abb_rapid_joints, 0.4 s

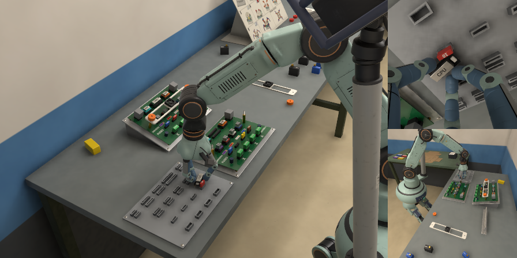R joints -43 20 98 -8 52 0, 353 343 23, 1 5 -100, 69 73 4, 16, tips 0 -32 147, 7 4 146, -7 3 146. Torso joints 154. Base. Camera -335 869 820, 64 -50 -59, -64 -76 -6
MoveAbsJ [-43.1,19.6,98.3,-7.8,51.9,0.5], vmax, fine, tool0;
g_MoveTo 15.8;
Set_thumb [0.0,-32.4,146.9];
Set_index [7.0,3.7,146.3];
Set_middle [-6.8,3.1,145.9];
Set_torso [153.9];
Set_base [0.0,0.0,0.0];

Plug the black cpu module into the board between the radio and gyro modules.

g_MoveTo 0.0;
Set_thumb [0.0,-25.3,146.9];
Set_index [3.0,1.6,146.8];
Set_middle [-3.8,2.1,147.0];
Set_base [0.0,-0.1,0.0];
